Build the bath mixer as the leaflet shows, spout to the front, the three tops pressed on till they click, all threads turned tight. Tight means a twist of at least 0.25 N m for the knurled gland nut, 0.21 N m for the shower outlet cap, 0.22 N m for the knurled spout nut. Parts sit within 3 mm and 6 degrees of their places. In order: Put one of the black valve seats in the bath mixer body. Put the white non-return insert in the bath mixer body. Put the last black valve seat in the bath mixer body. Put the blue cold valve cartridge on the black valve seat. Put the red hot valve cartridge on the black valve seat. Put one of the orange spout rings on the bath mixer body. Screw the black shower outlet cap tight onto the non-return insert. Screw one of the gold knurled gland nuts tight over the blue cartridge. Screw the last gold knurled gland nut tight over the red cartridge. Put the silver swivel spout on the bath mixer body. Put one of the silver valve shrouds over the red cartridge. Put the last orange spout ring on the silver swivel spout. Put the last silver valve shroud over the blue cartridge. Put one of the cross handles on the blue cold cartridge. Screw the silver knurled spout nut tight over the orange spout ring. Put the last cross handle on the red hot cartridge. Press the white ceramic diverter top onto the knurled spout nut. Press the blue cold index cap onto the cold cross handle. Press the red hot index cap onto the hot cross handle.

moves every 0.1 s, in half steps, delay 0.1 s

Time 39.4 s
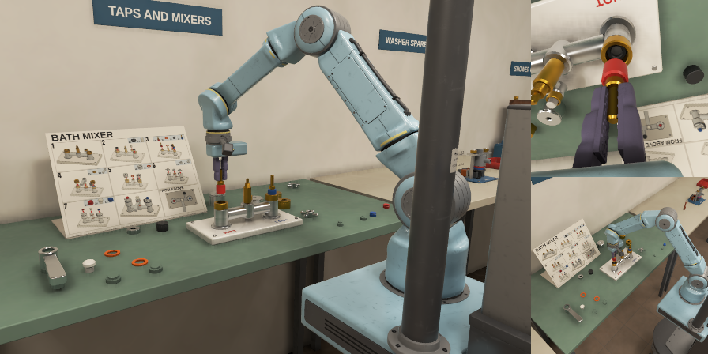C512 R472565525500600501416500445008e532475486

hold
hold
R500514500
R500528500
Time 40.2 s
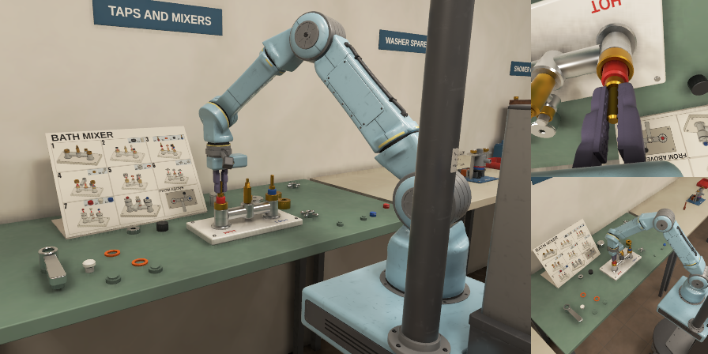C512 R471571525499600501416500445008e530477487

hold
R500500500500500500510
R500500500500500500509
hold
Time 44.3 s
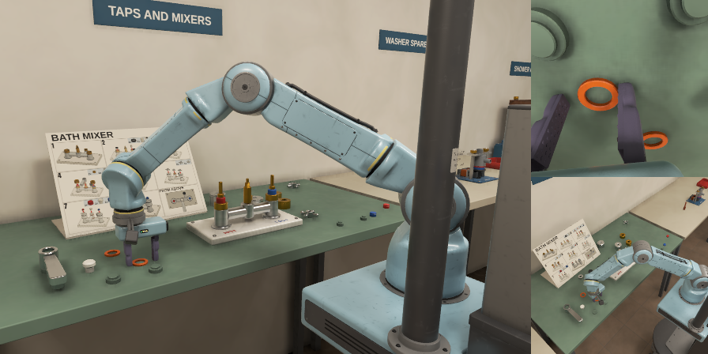C512 R427600473499600500416499445037e495504464

R500500500500500500493
hold
hold
hold
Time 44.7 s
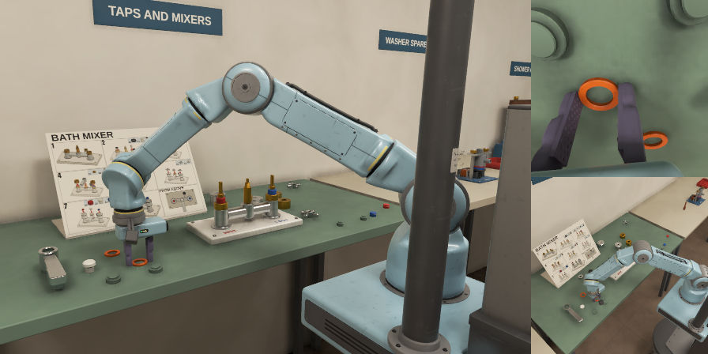C512 R427600473499600500416499445035e495504464

R503474505
R512448514
R529430532
R543430549
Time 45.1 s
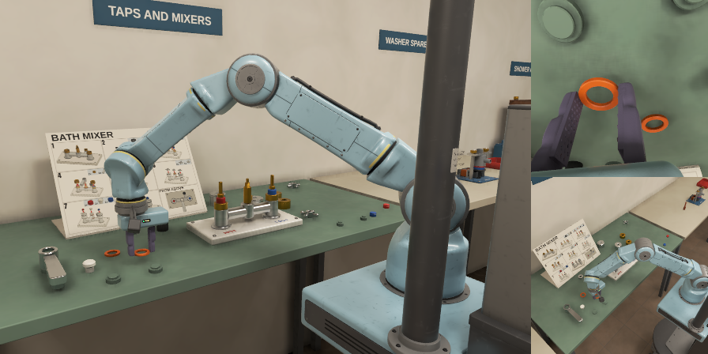C512 R430591476499600500416499445035e499497466

R554432558500498500500
R559436561
R560442565
R560444567
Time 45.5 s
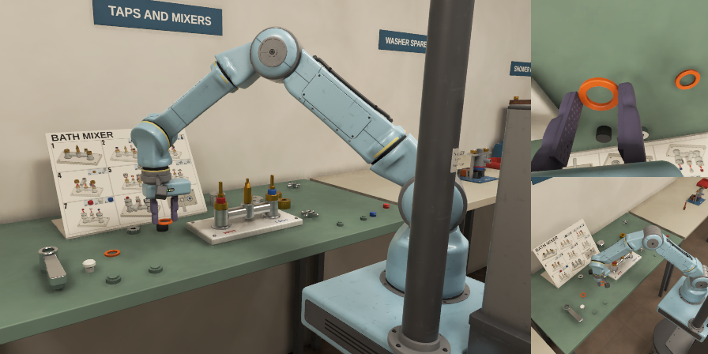C512 R443577489498600500417499445035e511484472

R562448567e557460531
R565450568e557462531
R563452571
R563454571500498498500
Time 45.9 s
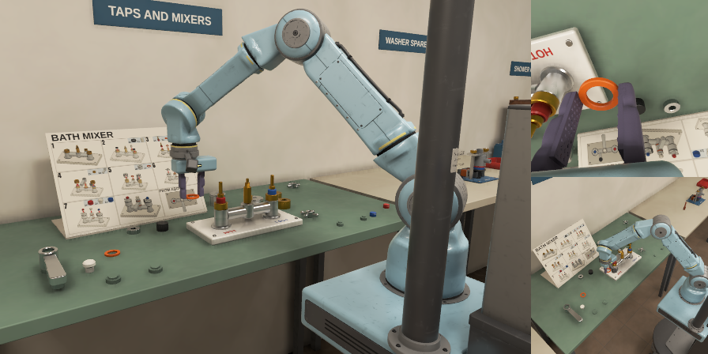C512 R457566504498600500417499445035e524476477

R566458572
R566462572
R568468573
R571474575
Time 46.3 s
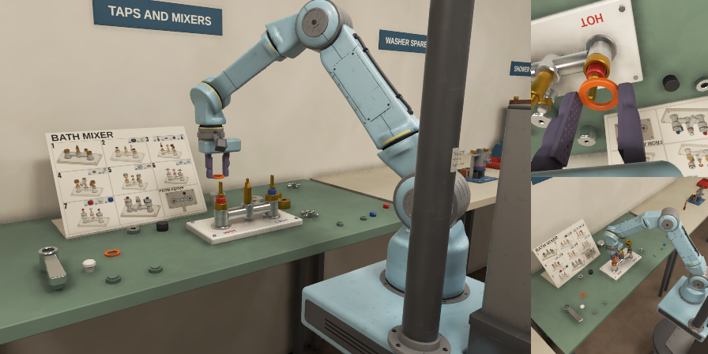C512 R472557520499600500417500444035e535471482

R569490575
R566506572
R546528552
R526542529
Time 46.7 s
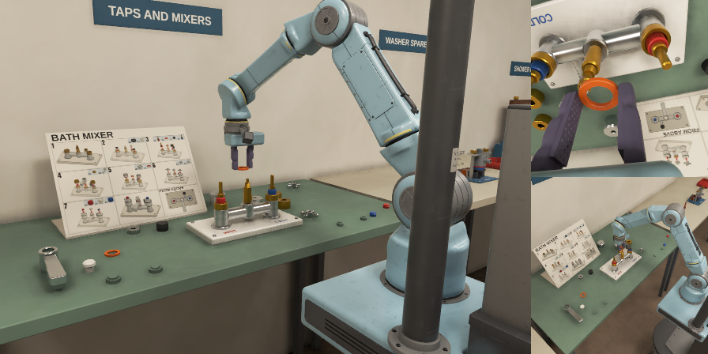C512 R485558534499600500417500444035e541470487

R509530510
hold
hold
hold
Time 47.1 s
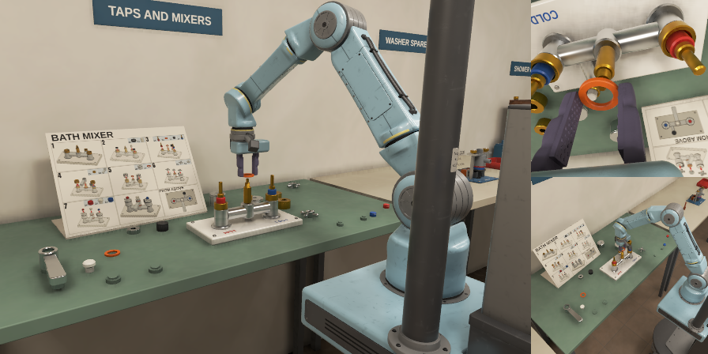C512 R487562535500600500417500444035e541471489

R500520500500498500500
R500540500
R498552500
R498550500
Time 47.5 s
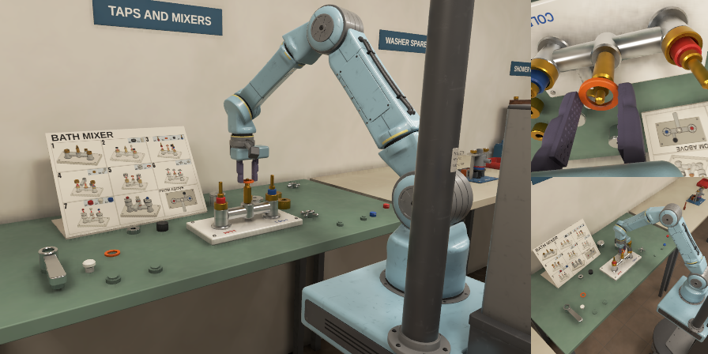C512 R486569536500600500418500443035e539474491

R500550500
R500546500
R500536498
R500522500
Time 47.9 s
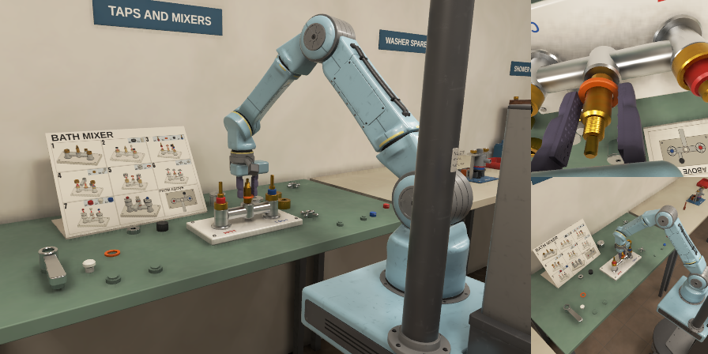C512 R486579536500600500418500443034e535478494

hold
R500504500
hold
hold
R500500500500500500510
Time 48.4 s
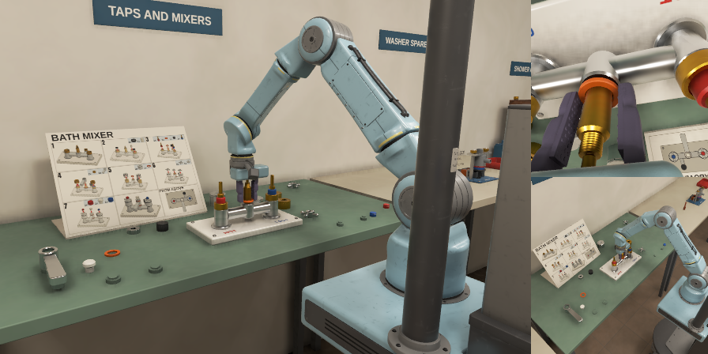C512 R486580536500600501418500443034e535478495

R500500500500500500509
hold
hold
R500496500
